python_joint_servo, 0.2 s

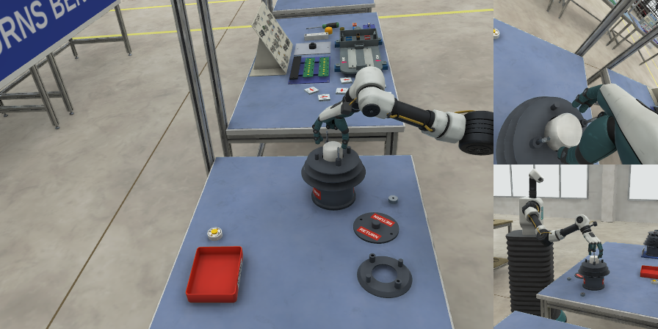R joints 38 47 77 21 -86 31, 514 -615 207, -1 0 -100, 70 -72 -1, 66, tips 15 9 125, 24 90 126, 6 90 125, -10 40 65, -22 39 59. Torso joints 345. Base. Camera 881 477 923, -8 -83 -56, -98 17 -12
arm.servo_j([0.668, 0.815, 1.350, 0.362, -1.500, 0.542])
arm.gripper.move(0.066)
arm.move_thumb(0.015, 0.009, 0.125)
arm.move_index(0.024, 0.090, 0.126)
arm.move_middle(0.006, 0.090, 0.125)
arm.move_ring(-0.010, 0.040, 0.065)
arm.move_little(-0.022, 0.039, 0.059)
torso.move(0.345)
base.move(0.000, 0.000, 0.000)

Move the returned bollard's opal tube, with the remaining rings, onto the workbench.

arm.servo_j([0.619, 0.811, 1.346, 0.364, -1.452, 0.562])
arm.gripper.move(0.055)
arm.move_thumb(0.015, 0.011, 0.124)
arm.move_index(0.023, 0.088, 0.126)
arm.move_middle(0.006, 0.087, 0.125)
arm.move_little(-0.022, 0.039, 0.058)
